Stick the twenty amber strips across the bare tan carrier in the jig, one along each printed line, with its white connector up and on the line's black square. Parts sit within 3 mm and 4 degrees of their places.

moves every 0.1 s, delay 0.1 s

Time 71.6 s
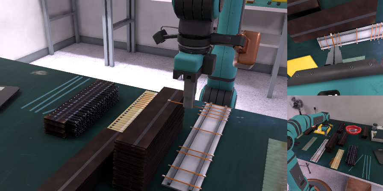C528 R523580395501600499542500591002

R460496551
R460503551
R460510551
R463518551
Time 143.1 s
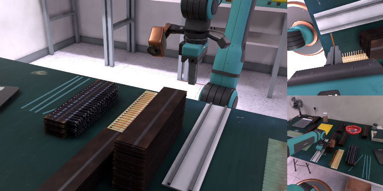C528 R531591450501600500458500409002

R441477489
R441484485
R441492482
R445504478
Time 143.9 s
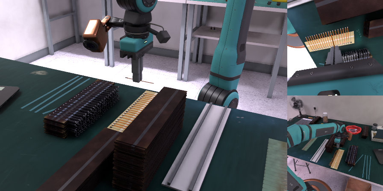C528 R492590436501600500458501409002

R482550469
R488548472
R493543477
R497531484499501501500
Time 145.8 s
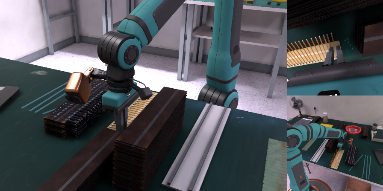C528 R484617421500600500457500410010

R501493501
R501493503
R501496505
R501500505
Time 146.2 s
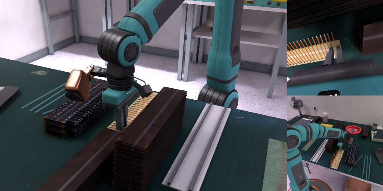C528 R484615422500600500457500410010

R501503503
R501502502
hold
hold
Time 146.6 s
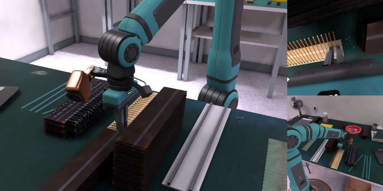C528 R484616422500600500457500410010

R501499501500500500496
hold
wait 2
R500501500
R500505500
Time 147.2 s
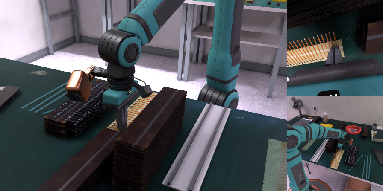C528 R484616423500600500457500410002

R501507500
hold
hold
R501498501
R502493502
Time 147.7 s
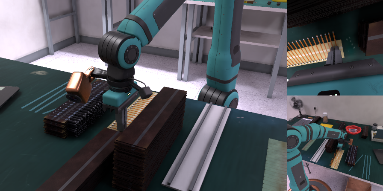C528 R484617422500600500457500410002

R505491508
R507493514
R507498515
R505503511
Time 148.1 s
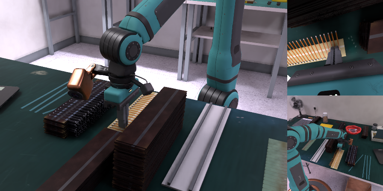C528 R486615426500600500457500410002

R504507506
R502509502
hold
R501504500
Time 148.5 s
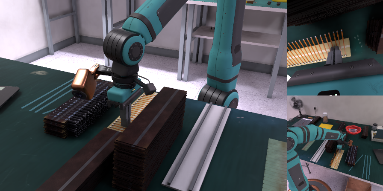C528 R487617428500600500457500410002

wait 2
R501498500
R501492502
R504491508
R508493515
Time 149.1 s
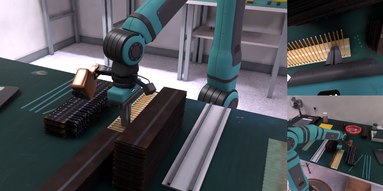C528 R487616428500600500457501410002

R508499516
R506503512
R503507506
R502508502
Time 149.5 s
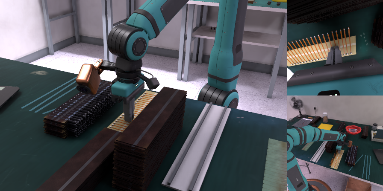C528 R489616433500600500457500410002

R501506501
hold
hold
R501498501
R501492502
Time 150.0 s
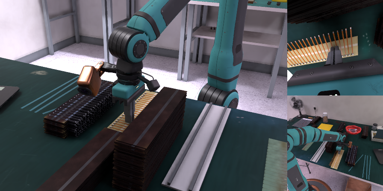C528 R489617433500600500457500410002

R505491510
R509493517
R509499518
R506503513
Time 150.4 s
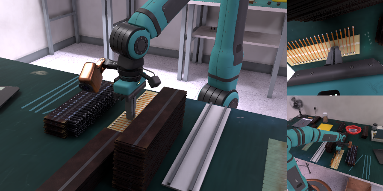C528 R491615437500600500457500410002

R503507506
R502508503
R501506501
R501504501
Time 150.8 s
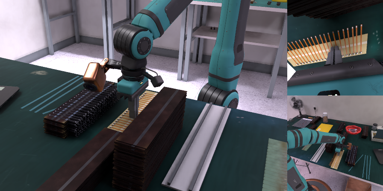C528 R492617439500600500457500410002

hold
hold
R501498501
R502493502
R505491509
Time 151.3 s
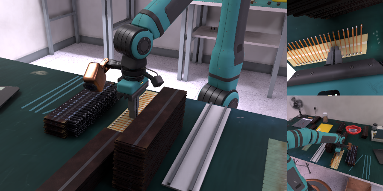C528 R492617439500600500457500410002

R508493515
R508499516
R505503511
R502506505
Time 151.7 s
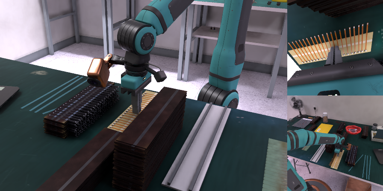C528 R495616444500600500457500410002

R501508502
R501506501
R501504501
hold
hold
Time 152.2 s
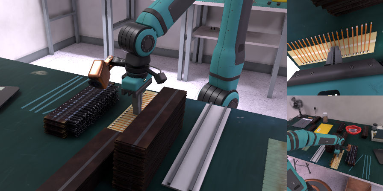C528 R495617445500600500457500410002

R501498501
R502493502
R505491509
R508493516
R508499517
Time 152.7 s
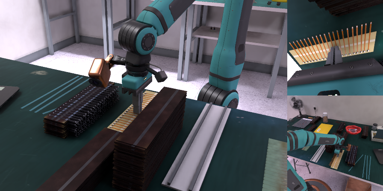C528 R496615446500600500457500410002

R506503512
R503507506
R501508503
R500506501
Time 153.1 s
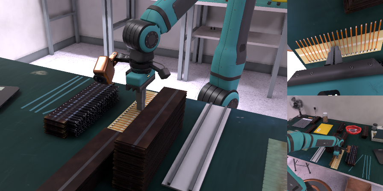C528 R498617450500600500457500410002

hold
hold
R500498501
R501493502
R504491509
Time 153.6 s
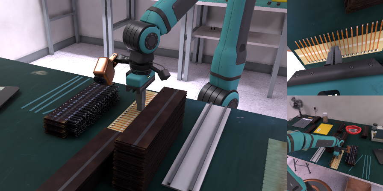C528 R498617450500600500457500410002

R508493515
R508499516
R506503511
R503507506
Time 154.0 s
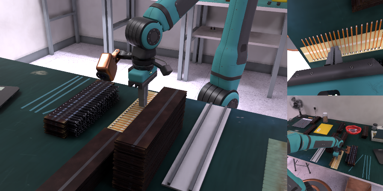C528 R500616455500600500457500410002

R501508503
R500506501
hold
hold
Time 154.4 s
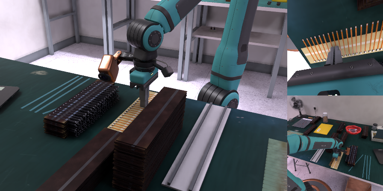C528 R500617456500600500457500410002

hold
R500498501
R501493502
R504491509
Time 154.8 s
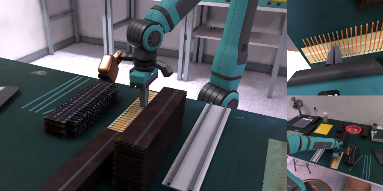C528 R500617456500600500457501410002

R508493516
R509498517
R507503512
R503507506
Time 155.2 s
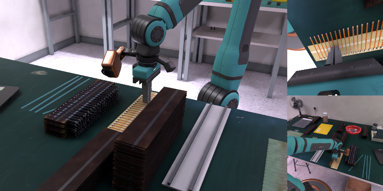C528 R503616461500600500457500410002

R501509503
R500506501
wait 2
R500498501
R501493502
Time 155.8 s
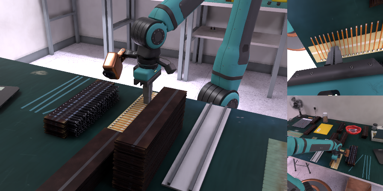C528 R503617462500600500457500410002

R504491509
R508493516
R508499517
R506503512
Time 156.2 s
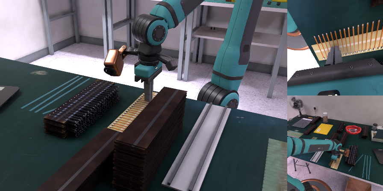C528 R505615465500600500457500410002

R503507506
R502509503
R501506501
hold
